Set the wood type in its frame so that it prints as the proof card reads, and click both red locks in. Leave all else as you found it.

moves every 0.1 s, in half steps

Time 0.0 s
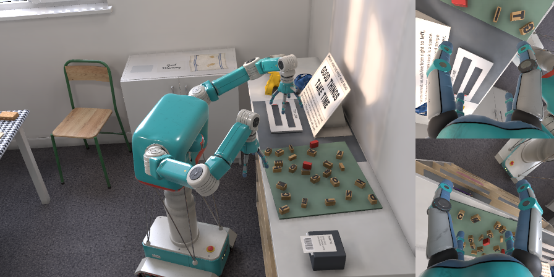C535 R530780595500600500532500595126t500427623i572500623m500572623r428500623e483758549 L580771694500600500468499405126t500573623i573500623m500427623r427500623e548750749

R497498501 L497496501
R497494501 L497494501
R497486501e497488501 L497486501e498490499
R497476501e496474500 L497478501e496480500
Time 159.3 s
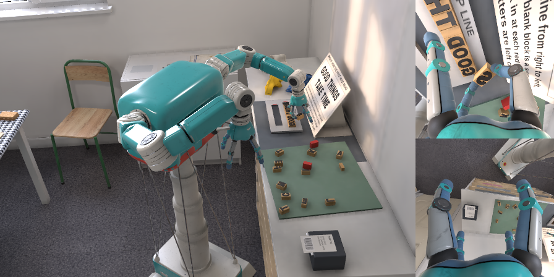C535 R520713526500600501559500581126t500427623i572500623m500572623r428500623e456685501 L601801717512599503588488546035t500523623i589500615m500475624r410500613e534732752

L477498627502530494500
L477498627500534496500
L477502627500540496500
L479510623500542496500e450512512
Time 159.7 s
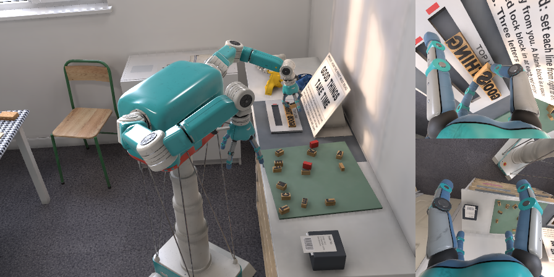C535 R519713526500600501559500581126t500427623i572500623m500572623r428500623e456685501 L597801745516599499596484522035t500523623i589500615m500475624r410500613e520728759

L480516611499540497500
L482520594499536497500
L488516566499528497500
L492512540501518498500
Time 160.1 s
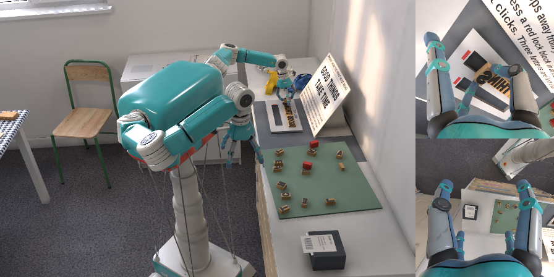C535 R519713526500600501559500581126t500427623i572500623m500572623r428500623e456685501 L594806765518598492598482497035t500523623i589500615m500475624r410500613e515732759

L497504518501510498500
hold
hold
hold
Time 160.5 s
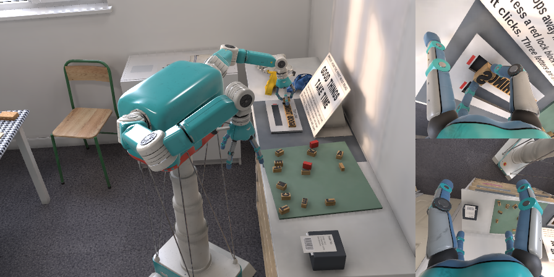C535 R519713526500600501559500581126t500427623i572500623m500572623r428500623e456685501 L594806767518598492598481492035t500523623i589500615m500475624r410500613e515733759

hold
hold
hold
hold
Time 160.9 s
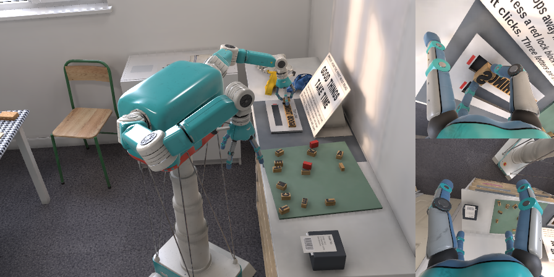C535 R519713526500600501559500581126t500427623i572500623m500572623r428500623e456685501 L594807767518598492598481492035t500523623i589500615m500475624r410500613e515733759

hold
L499506497499494502500
L499516493499490502500
L500518496
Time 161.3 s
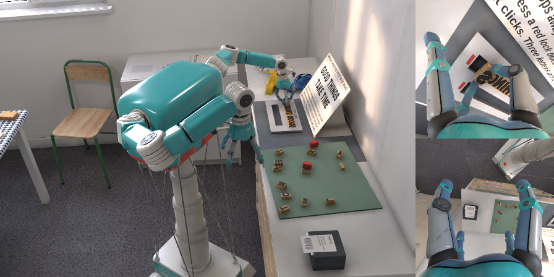C535 R519713526500600501559500581126t500427623i572500623m500572623r428500623e456685501 L593809766518598492598482496035t500523623i589500615m500475624r410500613e516734758

L498514499
L496508500
L495504502
L493500501499500502500
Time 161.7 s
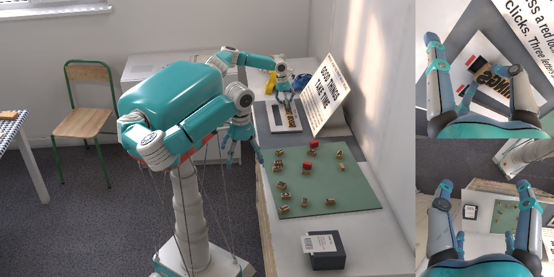C535 R519713526500600501559500581126t500427623i572500623m500572623r428500623e456685501 L593811766518598492598482497035t500523623i589500615m500475624r410500613e516736758

L494500500500498506500
L500502500500500515500
L504506500501500524500
L505506498499500523500
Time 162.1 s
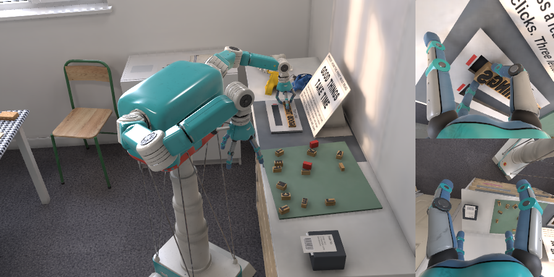C535 R519713526500600501559500581126t500427623i572500623m500572623r428500623e456685501 L593812766507599493600492497035t500525624i589500615m500476623r410500613e522735756

L506504496499500517500
L504500491
L501498487
L498500490
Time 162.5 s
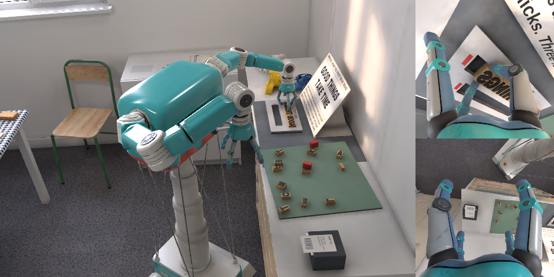C535 R519713526500600501559500581126t500427623i572500623m500572623r428500623e456685501 L594813764500600492600500497035t500524623i589500615m500476624r410500613e526736754

L500504496
hold
hold
hold
